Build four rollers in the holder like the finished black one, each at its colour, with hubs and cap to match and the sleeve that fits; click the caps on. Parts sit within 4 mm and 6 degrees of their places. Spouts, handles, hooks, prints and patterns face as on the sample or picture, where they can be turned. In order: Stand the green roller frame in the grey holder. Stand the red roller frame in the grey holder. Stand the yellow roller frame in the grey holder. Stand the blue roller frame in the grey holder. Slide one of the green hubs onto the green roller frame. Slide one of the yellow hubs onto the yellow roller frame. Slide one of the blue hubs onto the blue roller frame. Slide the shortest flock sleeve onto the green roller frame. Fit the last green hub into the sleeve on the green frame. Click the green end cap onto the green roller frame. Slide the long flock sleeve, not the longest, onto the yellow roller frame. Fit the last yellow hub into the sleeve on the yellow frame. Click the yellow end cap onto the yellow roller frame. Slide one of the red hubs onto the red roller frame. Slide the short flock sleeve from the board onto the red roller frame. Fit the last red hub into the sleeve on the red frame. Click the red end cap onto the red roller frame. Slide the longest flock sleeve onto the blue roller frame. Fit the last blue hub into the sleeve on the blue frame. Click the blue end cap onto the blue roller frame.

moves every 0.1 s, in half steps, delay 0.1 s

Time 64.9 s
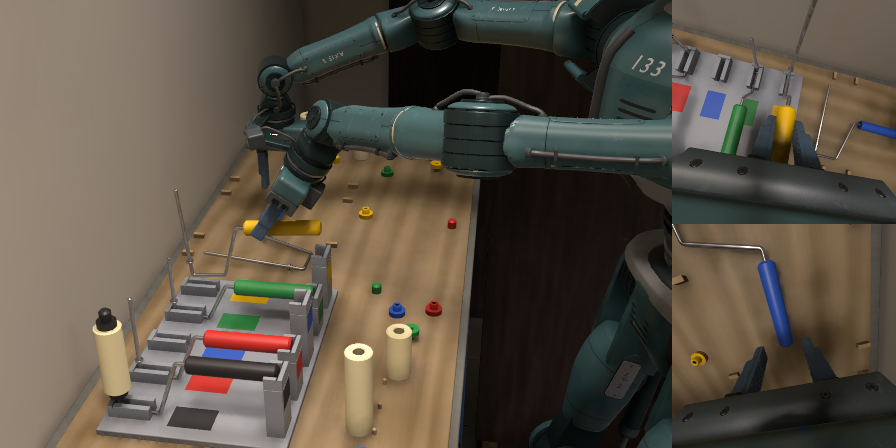C529 R469684630499600500403500524048e541607631 L465666550446584510517499599023e539601486

L500518500
L498518501499500503500
L497518502501500506500
L498516501502500508500
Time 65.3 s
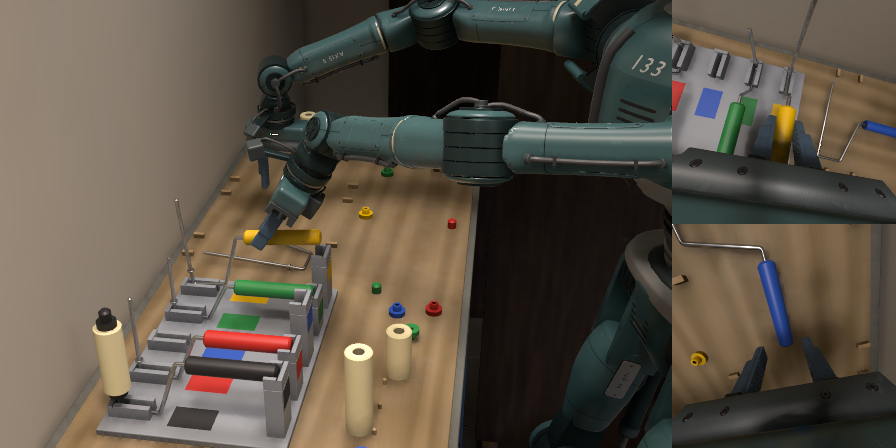C529 R469684630499600500403499524048e541607631 L465670550446584510517499599023e539604487

L502514499502500508500
L504512500502500508500
L504510500501500506500
L504510500500500504500
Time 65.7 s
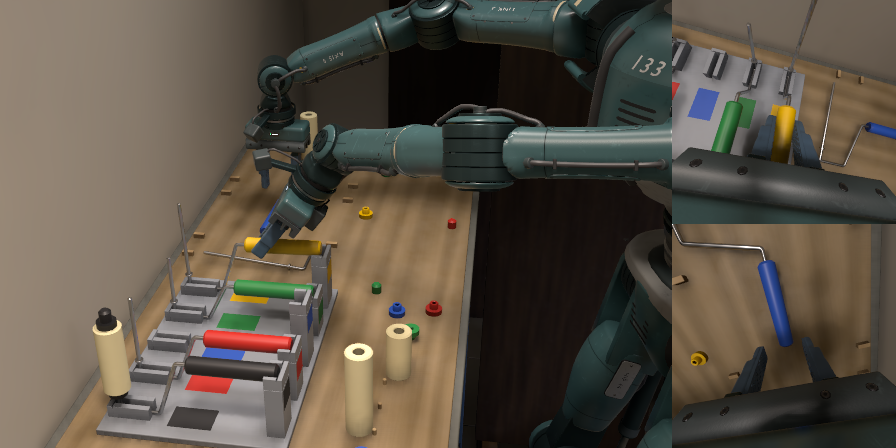C529 R469684630499600500403500524048e541607631 L465673550441580512517498599023e539605486

L502510499
hold
hold
hold
